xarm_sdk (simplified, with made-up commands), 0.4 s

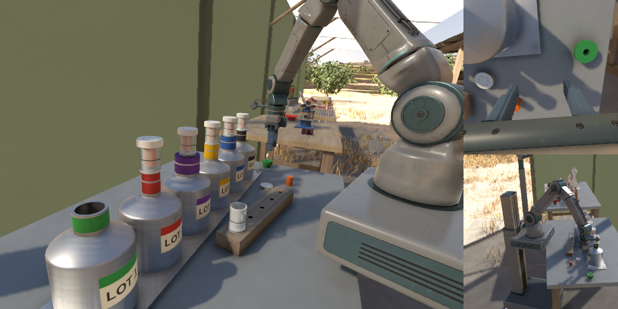R 520 -203 120, 0 0 -100, 33 -94 0, 63. Base. Camera 49 613 338, 61 -75 -27, -76 -64 6
arm.set_servo_cartesian([519.7, -203.0, 120.3, 179.9, 0.0, 19.6])
arm.set_gripper_position(490)
base.move(0.0, 0.0, 0.0)

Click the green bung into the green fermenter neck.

arm.set_servo_cartesian([568.1, -273.4, 80.9, 179.6, -0.2, 19.5])
